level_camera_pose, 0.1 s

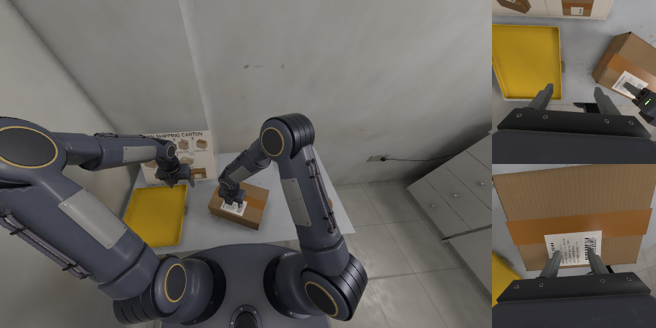R -59 735 332, 0 100 0, 94 0 -33, 52. L -276 615 362, 0 100 0, 100 0 4, 80. Base. Camera 867, 0 79 61, 100 0 0
R485684333500600500594500467052 L431654340500600500600500504080 B500500500

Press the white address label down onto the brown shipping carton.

R485684333500600500594500467069
